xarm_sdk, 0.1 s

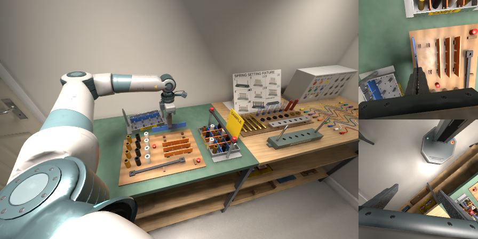R 444 -276 329, 0 0 -100, 0 100 0, 128. L 551 446 91, -1 0 -100, -60 -80 1, 3. Base. Head 37 39. Camera 123 51 602, 62 47 -63, 60 -80 0
right.set_servo_cartesian([443.7, -275.6, 329.1, 179.9, -0.1, 180.0])
right.set_gripper_position(850)
left.set_servo_cartesian([550.7, 446.2, 91.0, 179.7, 0.6, -37.2])
left.set_gripper_position(20)
base.move(0.0, 0.0, 0.0)
head.move(36.9, 38.9)

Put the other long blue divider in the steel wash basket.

right.set_servo_cartesian([443.9, -275.0, 329.2, 180.0, -0.1, 180.0])
left.set_servo_cartesian([554.1, 519.6, 92.8, 179.8, 1.1, -34.2])
left.set_gripper_position(0)
